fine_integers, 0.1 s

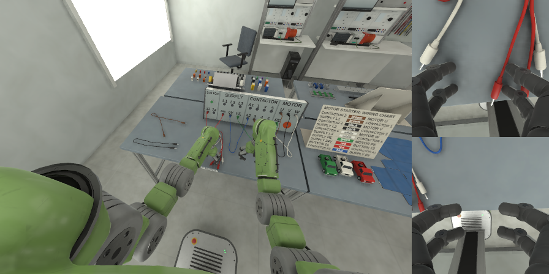R 562 -122 973, 0 0 -100, -1 -100 0, 46, tips 18 -31 131, 18 31 131, -18 31 131, -18 -31 131. L 567 114 864, 1 0 -100, -16 -99 0, 68, tips 18 42 144, 18 -42 144, -18 -42 144, -18 42 144. Base. Head 14 50. Camera 107 19 1654, 62 16 -77, 25 -97 0
56246,-12190,97270,-31393,217,-32,4583,1849,-3089,13094,1842,3094,13082,-1842,3096,13050,-1842,-3086,13050,56687,11433,86435,31303,-2594,93,6813,1841,4213,14395,1842,-4200,14382,-1842,-4222,14421,-1842,4151,14436,0,0,0,2523,8753

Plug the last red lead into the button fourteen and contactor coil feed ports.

56369,-12200,97189,-31393,220,-3,4576,1849,-3083,13095,1842,3104,13073,-1842,3052,13039,-1842,-3047,13039,56822,11422,86390,31307,-2597,83,6801,1889,4212,14392,1842,-4242,14395,-1842,-4213,14429,-1842,4213,14440,16,8,0,2523,8753
